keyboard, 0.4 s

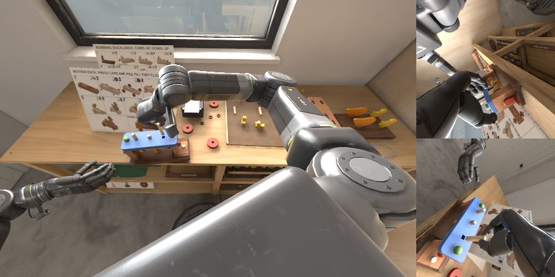R -180 397 325, -1 94 34, -99 2 -11, 0, tips 15 36 124, 16 56 125, 7 45 63, -10 42 56, -22 42 51. L -386 490 196, 26 31 92, -95 -10 30, 59, tips 15 -10 124, 22 -84 125, 4 -84 125, -12 -85 122, -27 -86 109. Base. Head -27 55. Camera 603, 1 83 55, 100 -1 0

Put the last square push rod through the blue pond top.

R> a2 f2 s6
